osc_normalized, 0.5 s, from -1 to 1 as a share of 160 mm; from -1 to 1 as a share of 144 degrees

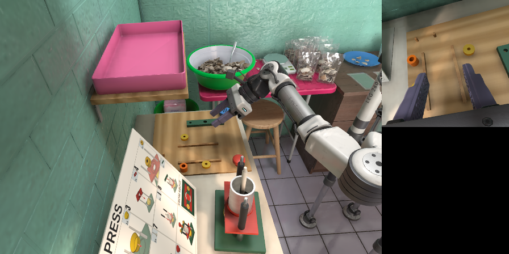R 715 -177 150, 74 -15 -66, -21 -98 0, 46. Base. Camera 919 444 678, -15 -74 -65, -97 23 -5

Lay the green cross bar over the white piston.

[-0.251, -0.589, -0.367, 0.002, 0.003, 0.009, 0.17, 0.000, 0.000, 0.000]
